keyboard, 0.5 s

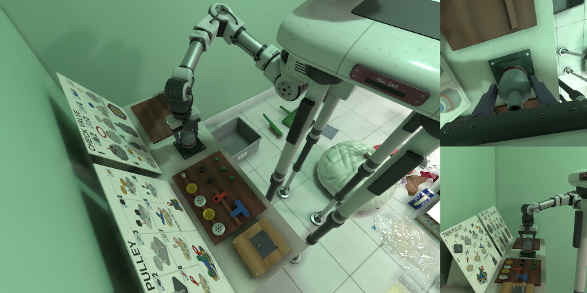R -133 678 553, 1 100 0, 85 -1 53, 64. Base. Camera 744, -1 80 60, 100 1 0

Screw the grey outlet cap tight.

> r1 q22
